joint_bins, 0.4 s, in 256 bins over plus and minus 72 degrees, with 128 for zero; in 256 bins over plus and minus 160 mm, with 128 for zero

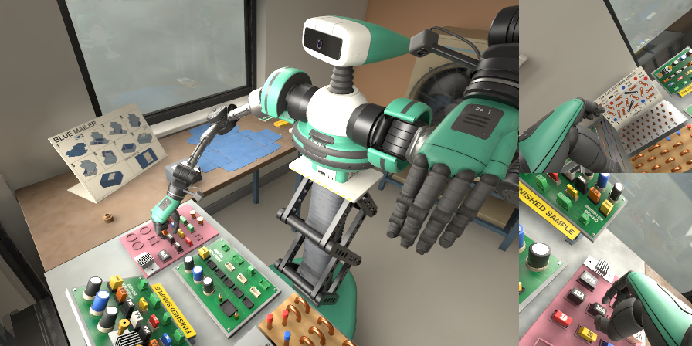R joints 33 58 -47 103 35 -55 43, 516 -274 38, 0 0 -100, 100 1 0, 11, tips 15 28 124, 15 65 125, 7 43 74, -10 40 66, -22 39 59. L joints 116 70 -61 92 85 -105 21, 439 388 539, 0 0 -100, -100 0 0, 96, tips 15 12 123, 21 -106 124, 4 -106 125, -13 -107 122, -28 -104 102. Torso joints 308. Base. Camera 775 449 783, -56 -60 -57, -73 69 0

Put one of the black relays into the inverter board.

127 127 128 127 127 129 128 26 128 130 128 128 126 128 128 128 128 128 128 128 128 128 128 128 128 128 128 128 128 128 255 128 128 128 128 128 128 128 128 128 128 128 128 128 128 128 128 128 128 128
